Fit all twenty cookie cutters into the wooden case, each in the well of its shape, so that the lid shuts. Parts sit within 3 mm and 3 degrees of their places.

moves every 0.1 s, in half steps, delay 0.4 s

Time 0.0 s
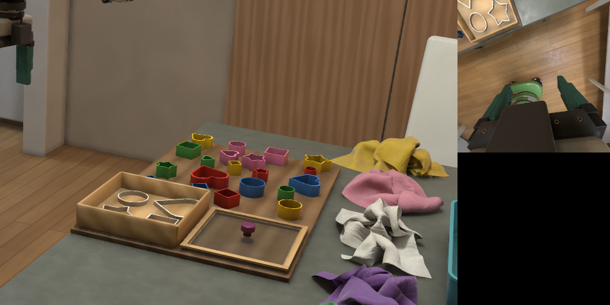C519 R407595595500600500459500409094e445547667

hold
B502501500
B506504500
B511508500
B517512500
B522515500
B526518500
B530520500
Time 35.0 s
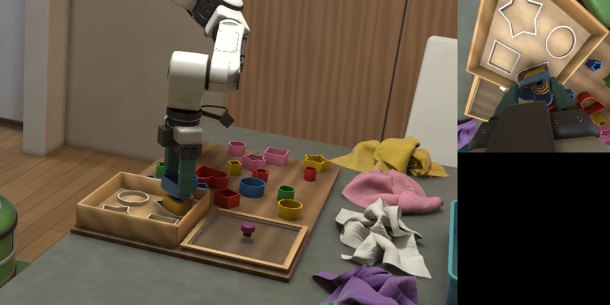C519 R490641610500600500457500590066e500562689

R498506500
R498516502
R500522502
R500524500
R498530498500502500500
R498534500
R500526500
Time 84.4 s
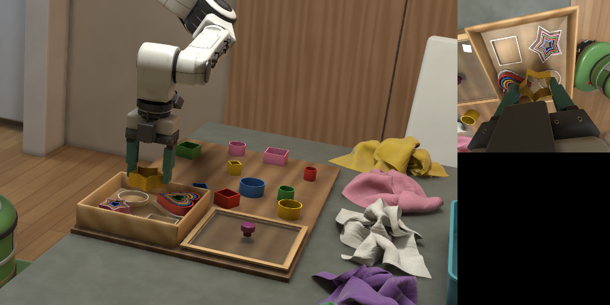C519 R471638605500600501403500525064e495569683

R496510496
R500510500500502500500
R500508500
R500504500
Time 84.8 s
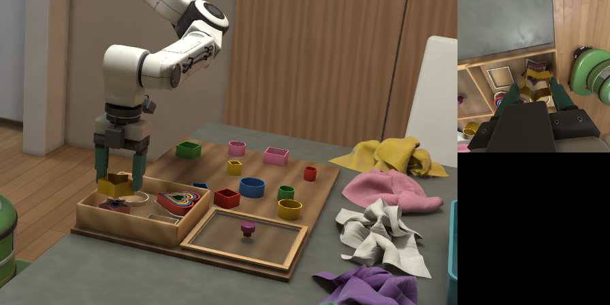C519 R462639596501600500403501526064e492571673

hold
hold
R500500500
hold
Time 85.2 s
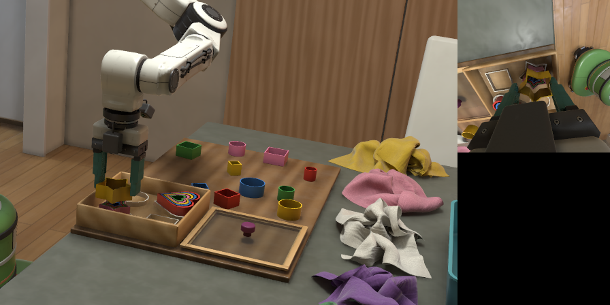C519 R461641596500600500404501527064e492571673

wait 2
R502506500500498500500
R504516498
R502522498
R500524500
R498530500
R500534500
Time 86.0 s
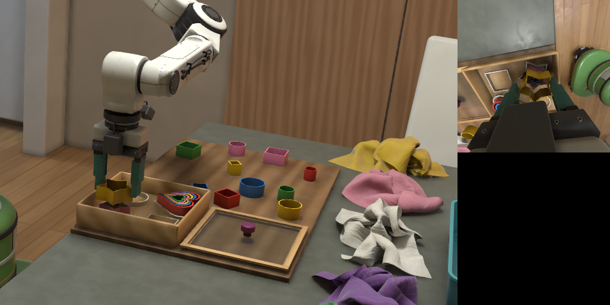C519 R462643596501600500403501526064e491572673

R500528500
R500518500500500500506
hold
hold
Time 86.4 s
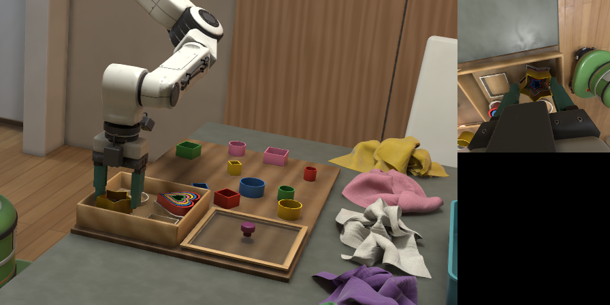C519 R462649596500600500403500526064e489575673

hold
hold
hold
hold
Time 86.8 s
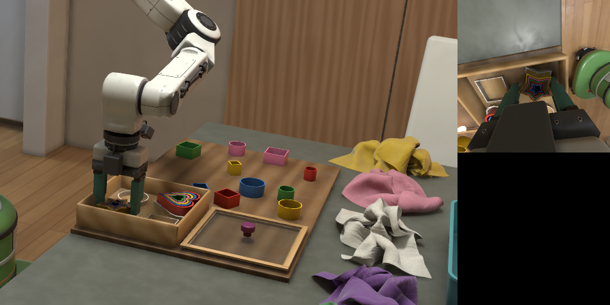C519 R462651596500600500403500526064e489576673

hold
R500482500
R502464502e514480499
R505454508
R512456519500496500463
R528472543500490500500
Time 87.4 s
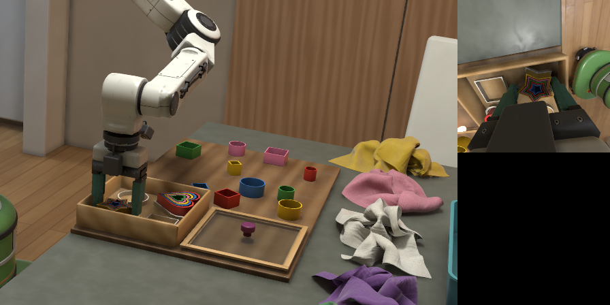C519 R462651596500600500403500526070e489576673

R548490570500486500500
R564498594500482500500e517494606
R571500607502478500500e514490620
R574500613502476500500e503488625
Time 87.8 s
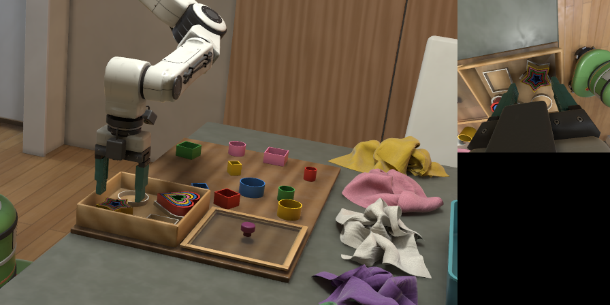C519 R464642599500600500403501524070e493572678

R574500613500476500500e495484624
R574498613500476500500
R574500613502478502500
R574500613502478502500
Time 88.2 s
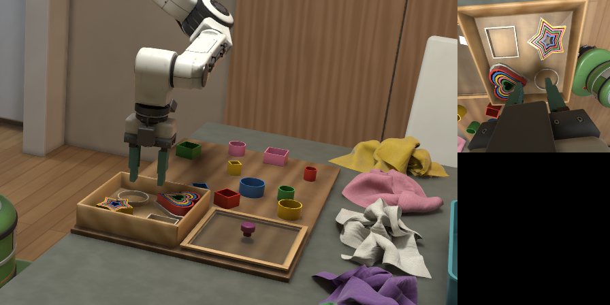C519 R478642620501600500400501510037e495570703

R576498613500476500500
R576498613500476500500e468472590
R574500613502478500500
R571506607502478500500
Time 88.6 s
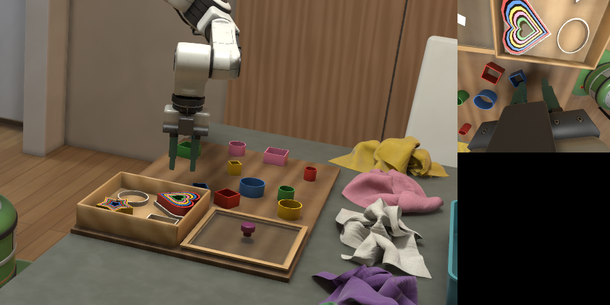C519 R494642644500600500400500492033e491566728

R564510596500480500500
R546514568500486498500
R528516543500492498500
R512516519500496500500
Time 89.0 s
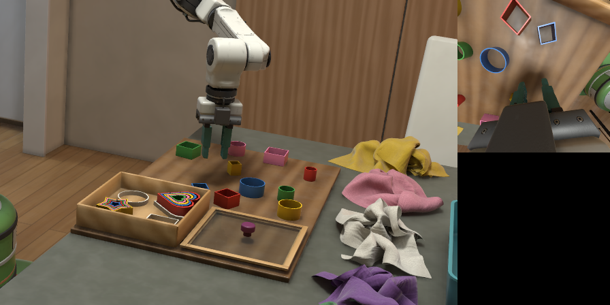C519 R511642669500600500403500475033e483562746

R503510506
R500504498
hold
hold
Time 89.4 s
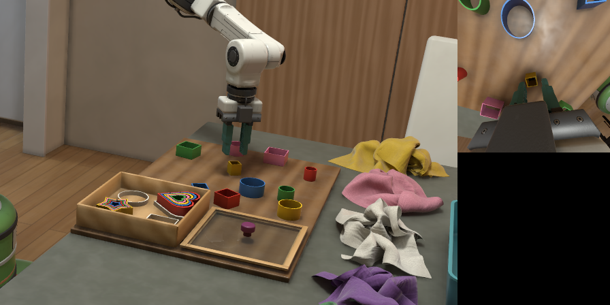C519 R520645682500600500406500466033e479562750

hold
R500510502
R500522502500498498500e501506494
R500534500
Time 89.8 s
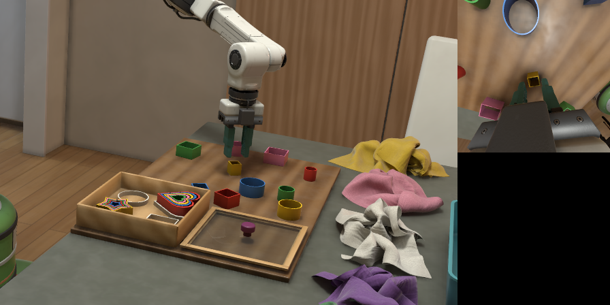C519 R520646682500600500406500466033e479562750

R500536500500500500490
R498526500
R500510500
R500502500
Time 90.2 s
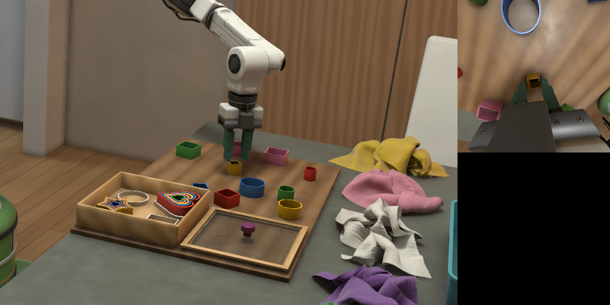C519 R520650683501600500406501465033e479564749

hold
hold
hold
hold
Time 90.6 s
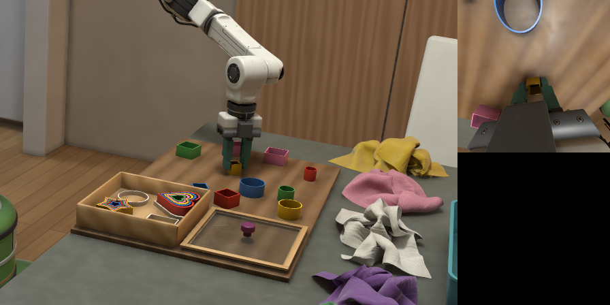C519 R520654683500600500406500465029e479566748

R500498500500500500496
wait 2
R500500500
R500490500500500500507
R500474500
R498452498
R497430494
R490432475500504500500
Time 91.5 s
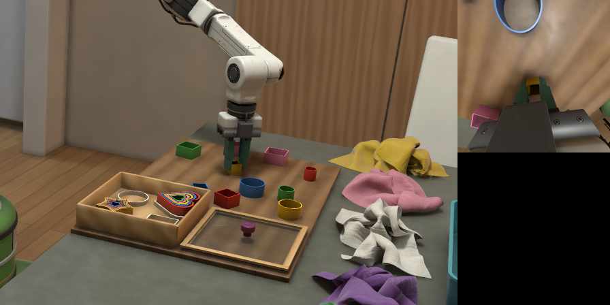C519 R520653683500600500406500465026e479565748

R480454448500510500500e530478479
R467480417502516500500
R457494394502522500500
R452500379500524500500
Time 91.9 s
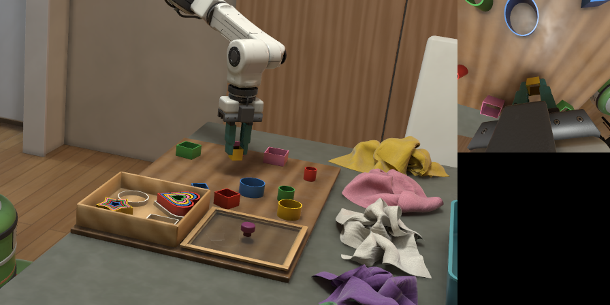C519 R519640680501600500406500466026e480560750

R453500375498524500500e545514404
R451500375500524502500e543512395
R451500375500524500500e536512389
R451500373498524500500e526512384
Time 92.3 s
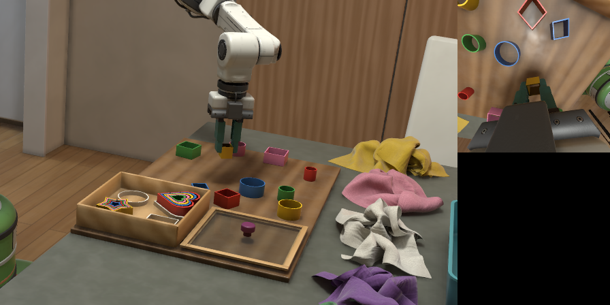C519 R511638659501600501402501480026e490561736

R451500375498524500500e518508381
R451500375500524500500e511506376
R451500375500524500500e503504374
R452498379498524500500e495500379
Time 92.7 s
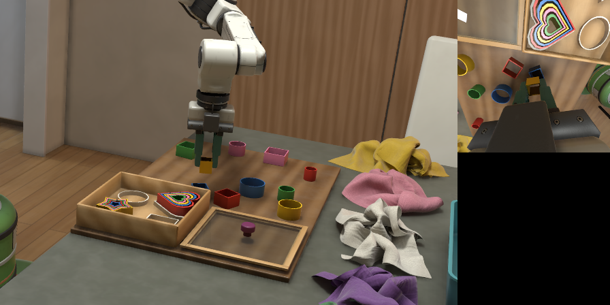C519 R500638632500600501400500498026e498563712

R456498388498522500500e488498387
R464500409498518500500e484496406
R475502438498512500500
R489502467498506500500
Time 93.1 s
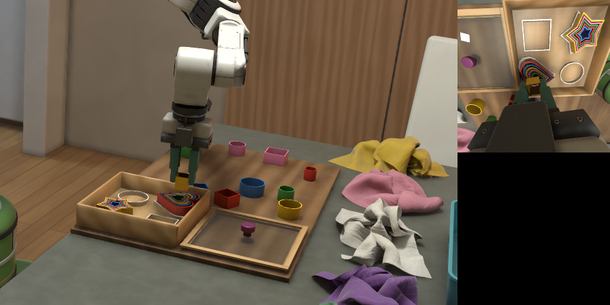C519 R490638605500600501401500517026e498564685

R497508488
R500510498
R500510502
R500506502
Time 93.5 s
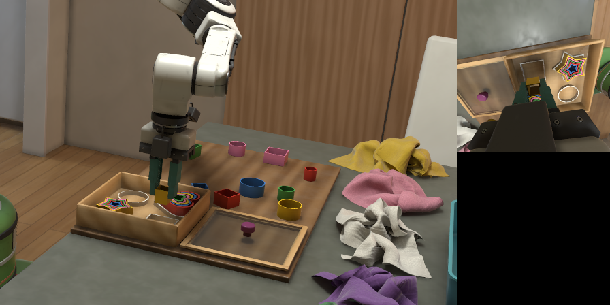C519 R484639590500600500403500526026e495564670

R500504500
hold
hold
hold
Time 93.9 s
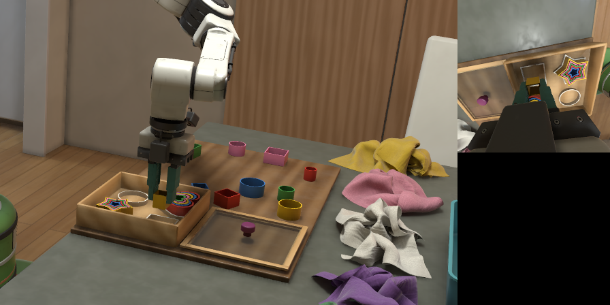C519 R484641590500600500404500526026e495565670

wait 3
R498508502
R498516502
R498522502500502500500
R500524500
R500530500
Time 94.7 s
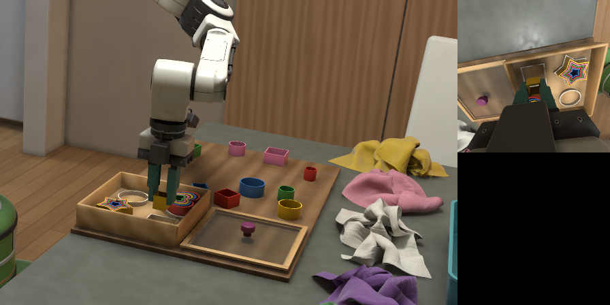C519 R484642590500600500404500526026e495565670

R500534500
R500528502
R500516500500500500510
R500506500500500500505
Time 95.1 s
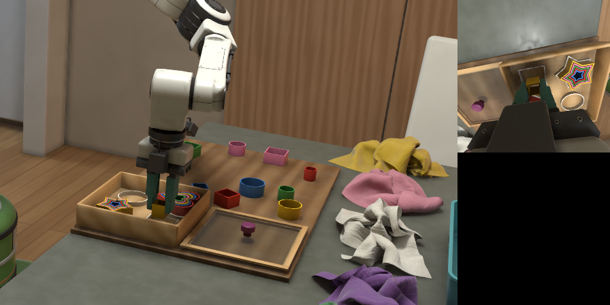C519 R484647590500600500404500527026e493568670

hold
hold
hold
hold
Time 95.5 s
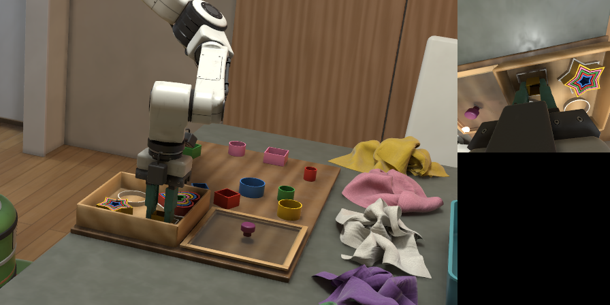C519 R484651590500600500404500527026e492570669

hold
hold
R500482500
R500464502
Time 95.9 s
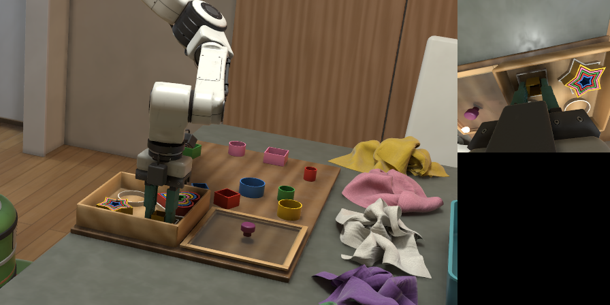C519 R484652590500600500404500527031e491570669

R501452506500498500500e518476506
R505454516500494500509e521474518
R514470541500486500500
R524488568500478500500
R532498591502472500500
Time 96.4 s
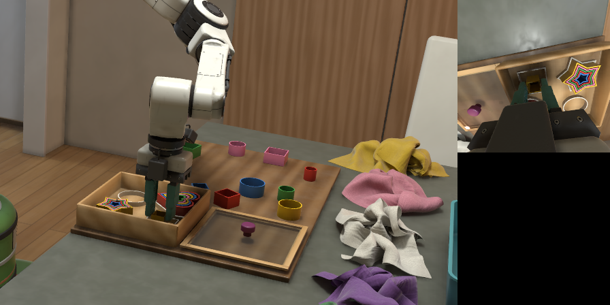C519 R484647591500600500404500527031e494567670

R537500606500468500500e509506607
R538500614500464500500e504502617
R538500614500464500500
R535504605502468500500
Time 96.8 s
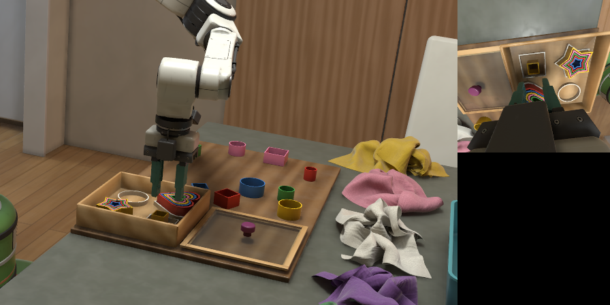C519 R487641601500600500401500515040e497566685

R532508595502470500500
R524514570502478500500
R516518544500486500500
R506516521
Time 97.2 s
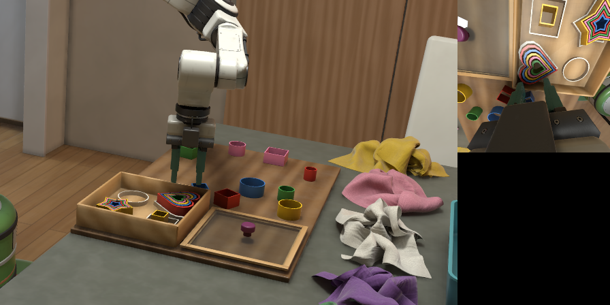C519 R496642625500600500401500489040e496567709

R501510506
R500504500
hold
hold
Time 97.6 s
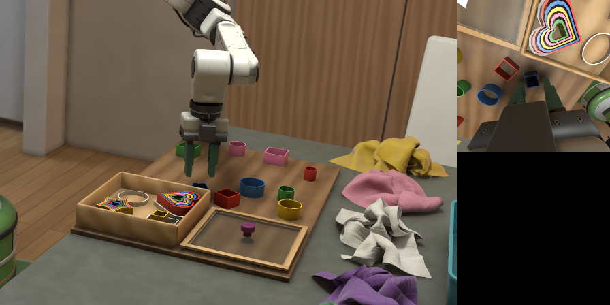C519 R500645639500600500403500474040e492569720

R502510498e503498494
R504524498
R502534500
R500536500500500500490
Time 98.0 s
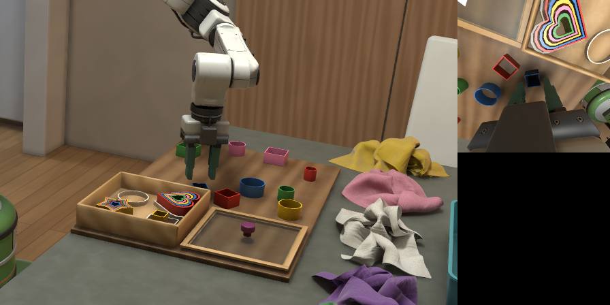C519 R500646639500600500403500474040e492569720

R500524500
R500512500
hold
hold
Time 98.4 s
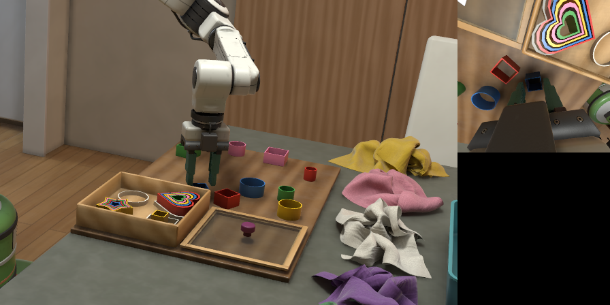C519 R501651639500600500403500474040e491571718

hold
hold
R500498500500500500497
hold
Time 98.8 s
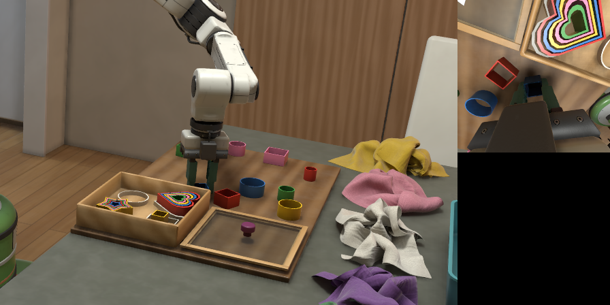C519 R501654639500600500403500474032e491572718

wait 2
R500482500
R500462498
R498440496500502500500
R493428489500504500500
R487442465502512500500e527470472
R477468438502520500500e527480438
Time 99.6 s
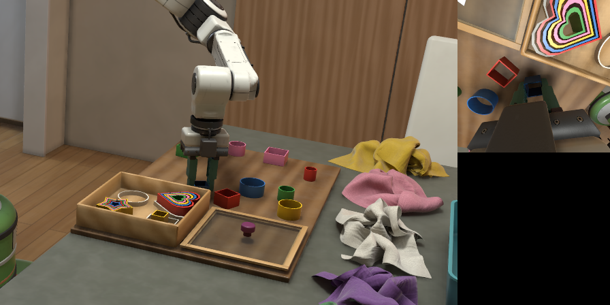C519 R501650639500600500403500474032e492571718

R468486409500528500500e522494412
R461496392500532502500e513500393
R458500384500536502500e508498382
R458500384500536500500e500494382
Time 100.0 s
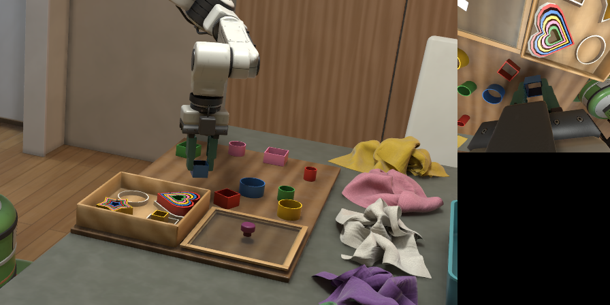C519 R498638631500600501401501483032e497565712

R459500390498534500500e492494387
R463500400498532500500e487492398
R474500427498524500500
R484502454498514500500
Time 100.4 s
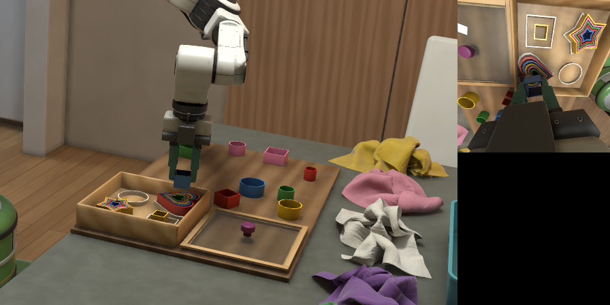C519 R490638607500600501400500509032e498565688

R494506479
R499510494
R500510500
R500508502
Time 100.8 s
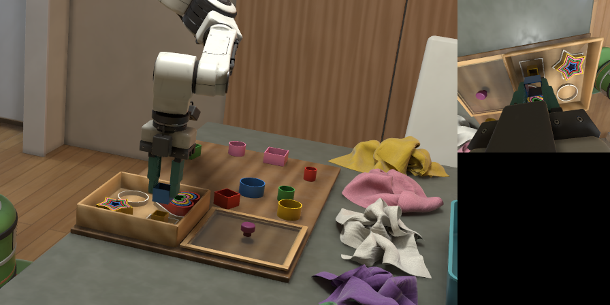C519 R484638591499600500404499526032e496563671

R500506502
hold
hold
hold
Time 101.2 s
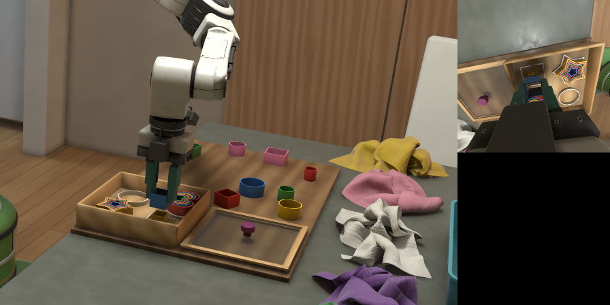C519 R483640590500600500404500527032e495565670

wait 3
R500508500
R500516500500502500500
R500522502
R500524502
R500530500
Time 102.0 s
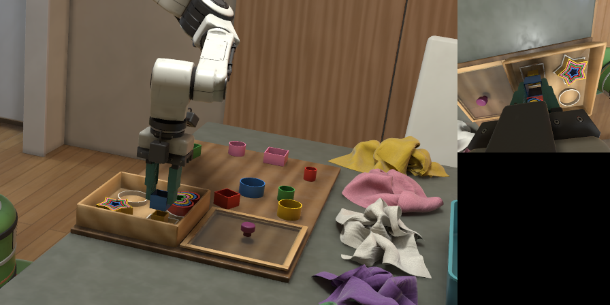C519 R483641590500600500404500527032e495565670

R500534498500498498500
R500528500
R500516500500500500505
R500506500
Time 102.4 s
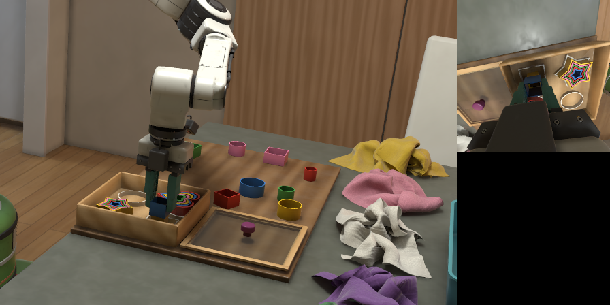C519 R484646590499600500404499528032e493568670

R500502500
hold
hold
hold
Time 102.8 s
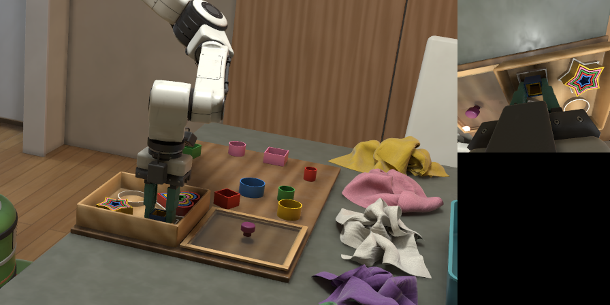C519 R484651590500600500404500527032e492570669

hold
hold
R500482500
R500464502e514478503
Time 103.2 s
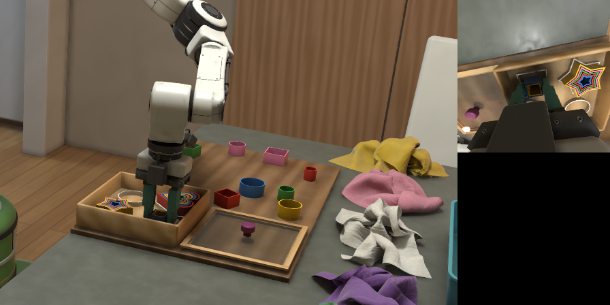C519 R484651590500600500404500527037e492570669

R503454506500502500500
R513456515500504500509
R529472539500512500500
R547488562500520500500
R559498581500524500500
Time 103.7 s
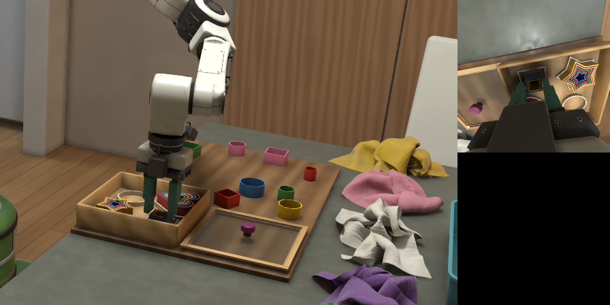C519 R484645591500600500404500528037e494566670

R568500592500528500500e520482588
R572500599502530500500e518476590
R572500597502530500500e510480589
R568504590500528500500e503488583
